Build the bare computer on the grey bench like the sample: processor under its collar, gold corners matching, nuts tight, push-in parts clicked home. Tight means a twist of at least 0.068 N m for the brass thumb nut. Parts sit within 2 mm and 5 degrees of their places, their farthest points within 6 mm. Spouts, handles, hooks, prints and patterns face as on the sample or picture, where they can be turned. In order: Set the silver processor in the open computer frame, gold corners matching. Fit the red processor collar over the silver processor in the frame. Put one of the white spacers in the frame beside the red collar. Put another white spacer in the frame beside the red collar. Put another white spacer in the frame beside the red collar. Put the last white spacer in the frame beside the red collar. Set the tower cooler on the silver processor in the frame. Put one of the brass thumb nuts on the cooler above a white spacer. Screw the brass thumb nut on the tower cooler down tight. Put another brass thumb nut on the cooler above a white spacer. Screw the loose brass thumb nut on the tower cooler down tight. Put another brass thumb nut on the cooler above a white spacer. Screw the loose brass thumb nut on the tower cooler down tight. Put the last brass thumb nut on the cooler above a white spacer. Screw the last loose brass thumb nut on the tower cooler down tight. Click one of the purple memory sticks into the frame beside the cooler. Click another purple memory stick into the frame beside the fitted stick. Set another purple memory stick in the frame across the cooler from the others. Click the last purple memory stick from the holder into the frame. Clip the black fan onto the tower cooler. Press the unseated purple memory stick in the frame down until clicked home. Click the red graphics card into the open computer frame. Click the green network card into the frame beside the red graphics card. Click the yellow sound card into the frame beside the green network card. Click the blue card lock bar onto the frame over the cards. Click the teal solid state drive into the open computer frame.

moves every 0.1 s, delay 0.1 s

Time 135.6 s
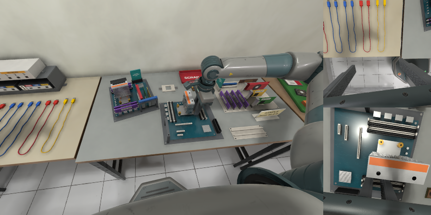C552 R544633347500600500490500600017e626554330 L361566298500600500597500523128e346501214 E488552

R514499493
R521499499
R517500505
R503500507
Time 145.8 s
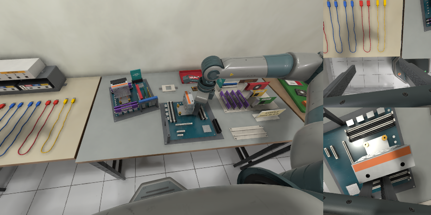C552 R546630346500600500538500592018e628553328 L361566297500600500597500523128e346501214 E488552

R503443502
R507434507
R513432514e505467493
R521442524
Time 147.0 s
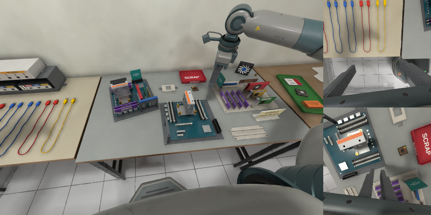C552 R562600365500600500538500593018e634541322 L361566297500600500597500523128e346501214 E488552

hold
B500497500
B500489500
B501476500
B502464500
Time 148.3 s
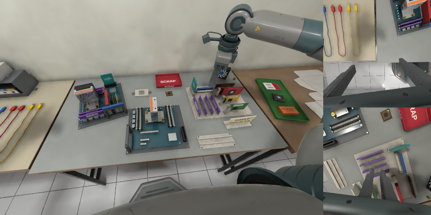C552 R561600365500600500538500593018e637541323 L361566297500600500597500523128e348501214 E488552

B502456499
B502466500
B501479500
B501491500
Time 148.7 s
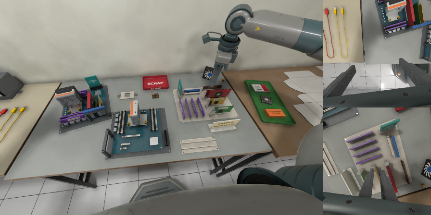C552 R561601365499600500538500592018e634541322 L361566297499600500597501523128e345502214 E488552

hold
hold
hold
hold
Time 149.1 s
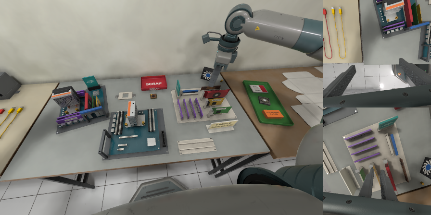C552 R562600365500600500538500593018e635541322 L361566297500600500597500523128e346501214 E488552

hold
hold
hold
hold
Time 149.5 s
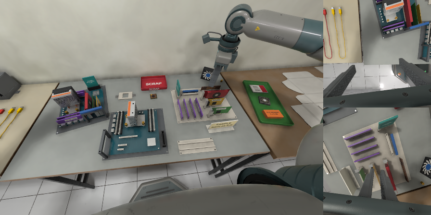C552 R561600365500600500538500593018e634541322 L361566297500600500597500523128e345501214 E488552

R509499510500499500508
R519499522
R531499536500498500500
R538500544500498500500
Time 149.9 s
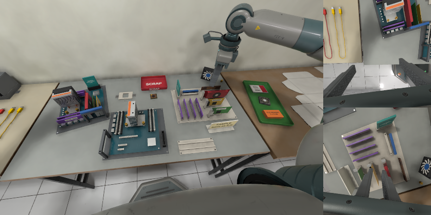C552 R565600370500600500537500593026e635541322 L361566297500600500597500523128e346501214 E488552

R543500549500498500500
R544500552501498500500
R545499553501497499500
R545499553501497499500e489498510
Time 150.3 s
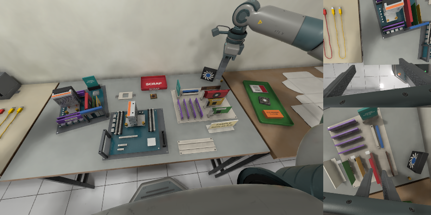C552 R578600385499600499535501594026e634543323 L361566297500600500597500523128e345501214 E488552

R545501553501497499500
R544504552
R542514550501497499500
R539525546
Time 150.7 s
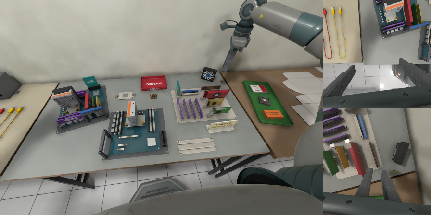C552 R592601402500600499532501595026e628542328 L361566297500600500597500523128e345502214 E488552

R533540539502497499500
R526551530502497499500
R518559521502497499500
R512560513501497499500
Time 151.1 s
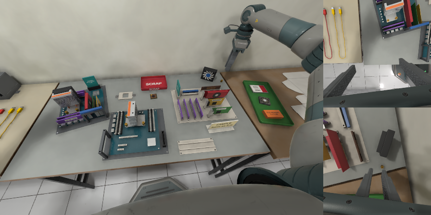C552 R602614415500600499529501596026e622549333 L361566297500600500597500523128e345502213 E488552

R507555507
R503546503501498500500
R501530501
hold
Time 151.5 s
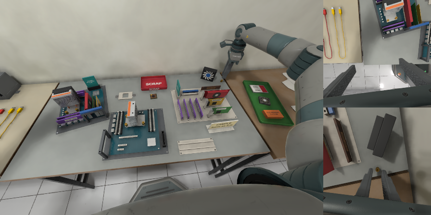C552 R604631417500600499527501596026e620556334 L361566297500600500597500523128e345502213 E488552

hold
hold
hold
hold
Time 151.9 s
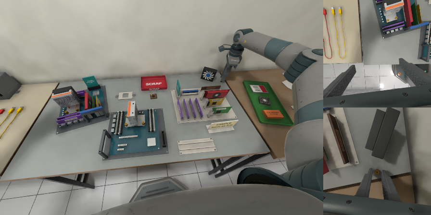C552 R604634417500600500526500596026e620557334 L361566297500600500597500523128e345502213 E488552

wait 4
R500504498
R501509498
R501512498
R501511499
R500508499
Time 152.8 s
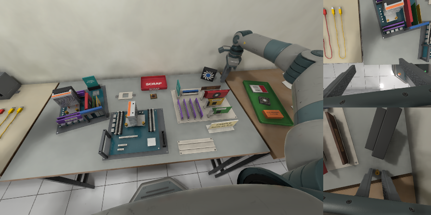C552 R605637417500600500526500596026e620558334 L361566297500600500597500523128e345502213 E488552

R500504499
hold
R500500499
R500500499500500500474
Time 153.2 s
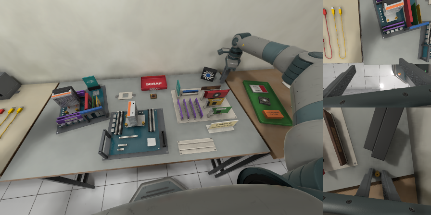C552 R605639417500600500526500596026e620559334 L361566297500600500597500523128e345502213 E488552

hold
hold
hold
R500490499
R499474498500498500500
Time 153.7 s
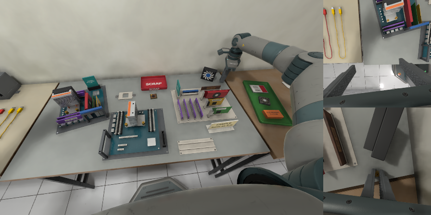C552 R605639417500600500526500596012e620559334 L361566297500600500597500523128e345502214 E488552

R495455496500495500500
R489441492500493500500e507471496
R478438486500491500500
R466442478500490500500
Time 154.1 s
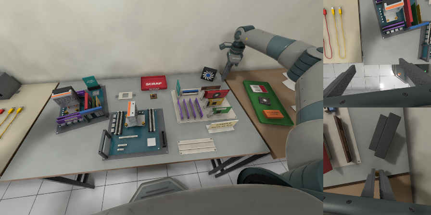C552 R602625416500600500521500598012e623551332 L361566297500600500597500523128e345501213 E488552

R455455471500490500500
R446470466499490500500
R440484462499490500500
R436493460499490500500
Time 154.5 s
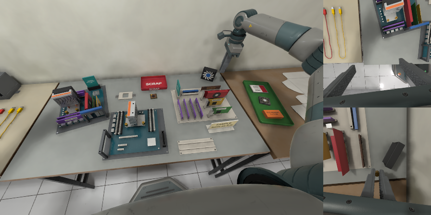C552 R588611408501600501510499599012e625546330 L361566297500600500597500523128e345501214 E488552

R435498459499490501500
R434499459499490501500e490499508
R434500459499490501500e487498510
R434500459499490501500e481497514
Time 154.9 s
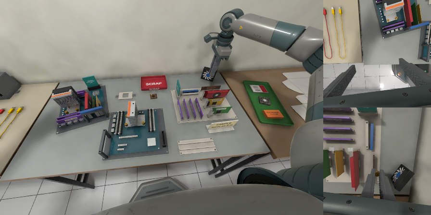C552 R568611395501600501499499600012e623546332 L361566297500600500597500523128e345501214 E488552

R434500459499490501500e479498515
R435500459499490501500e475497517
R435499460500490500500e471497519
R436500460500490500500
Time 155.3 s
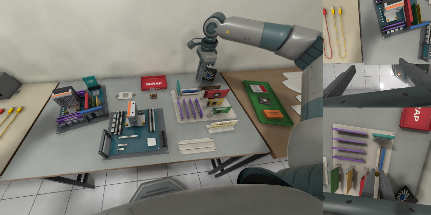C552 R546610382501600500488500599012e616544337 L361566297500600500597500523128e346501214 E488552

R436500460499490500500
R436500460499490501500
R436499460499490501500
R436499460500490501500
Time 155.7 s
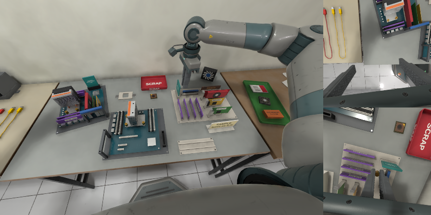C552 R526610370501600500477500597012e604544344 L361566297500600500597500523128e346501214 E488552

R436499459500490501500e446498521
R436499459500490501500e444496519
R436501460499491501500
R436504460499490500500
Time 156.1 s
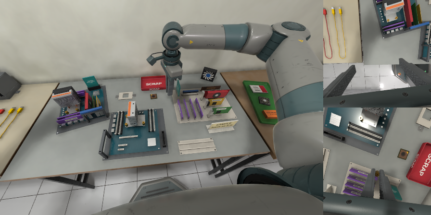C552 R505611357501600501466500594012e586543350 L361567297500600500597500523128e346502214 E488552

R439511462500490500500
R443522464500490501500
R454532470500491501500
R469539479500492501500
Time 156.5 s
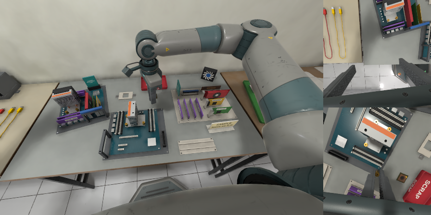C552 R485615346501600500456500590012e567546354 L361566297500600500597500523128e346501214 E488552

R483534488500494501500
R494522494
hold
hold
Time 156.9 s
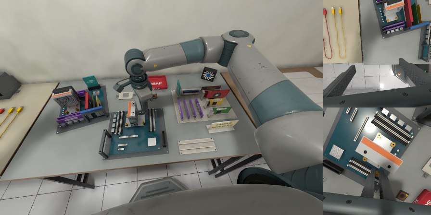C552 R479625342501600500451500587012e562552354 L361566297500600500597500523128e346501214 E488552

R501500499
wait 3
R502499500
hold
hold
